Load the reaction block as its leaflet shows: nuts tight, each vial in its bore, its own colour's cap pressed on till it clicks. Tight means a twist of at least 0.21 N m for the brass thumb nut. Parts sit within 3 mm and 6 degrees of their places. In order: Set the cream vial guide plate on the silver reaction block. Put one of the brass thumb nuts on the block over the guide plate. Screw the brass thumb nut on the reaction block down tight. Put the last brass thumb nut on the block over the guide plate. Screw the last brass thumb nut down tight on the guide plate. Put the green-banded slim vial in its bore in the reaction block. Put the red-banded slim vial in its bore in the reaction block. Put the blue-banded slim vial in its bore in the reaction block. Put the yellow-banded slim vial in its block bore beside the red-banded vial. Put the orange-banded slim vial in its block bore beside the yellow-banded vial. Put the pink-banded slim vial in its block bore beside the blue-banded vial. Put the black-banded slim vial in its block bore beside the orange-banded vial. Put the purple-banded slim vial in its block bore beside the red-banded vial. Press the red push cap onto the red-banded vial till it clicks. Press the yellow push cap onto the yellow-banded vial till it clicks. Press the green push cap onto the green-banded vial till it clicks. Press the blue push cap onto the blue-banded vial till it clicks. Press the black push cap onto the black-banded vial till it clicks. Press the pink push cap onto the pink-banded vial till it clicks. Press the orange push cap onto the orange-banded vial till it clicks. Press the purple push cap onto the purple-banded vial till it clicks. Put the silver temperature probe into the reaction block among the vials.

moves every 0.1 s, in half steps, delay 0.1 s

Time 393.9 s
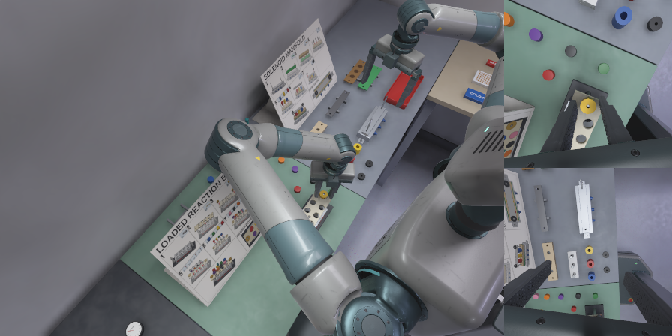C558 R600696438500600500565500424128e682649436 L555754376500600500599500512039e484648352

L500498497500346500500
L500500497501346501500
L500498497501346501500
L501498496503346500500
L501498496501346499500
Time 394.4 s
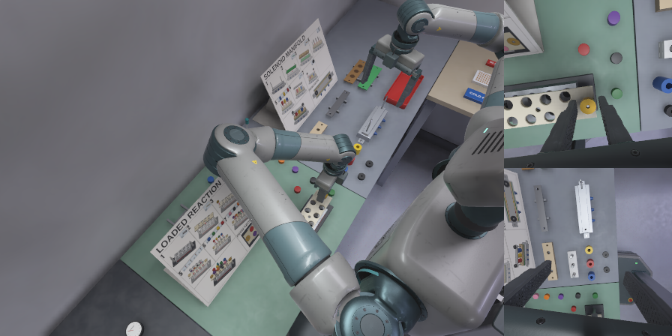C558 R600696438500600500565500424128e682649436 L555754377500600500541500591039e482652351

L500498497501346499500e491524494
L500498497500348500500
L500500497500348500500
L500500497500346500500
L500498497500346500500
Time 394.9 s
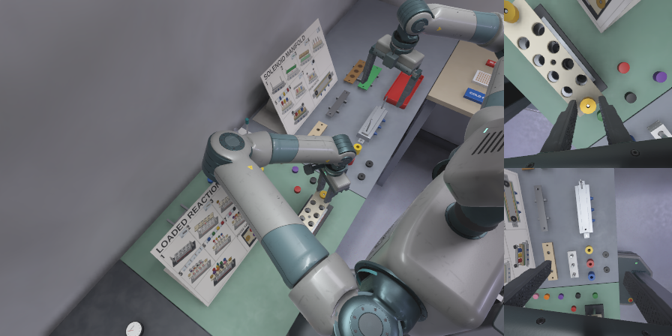C558 R600696438500600500565500424128e682649436 L555754376500600500443500582039e480657350

L500498497500346500500e494530494
L500498497500346500500
L500498497500346500500
L500498497501346501500
L500498497501346501500e497532494
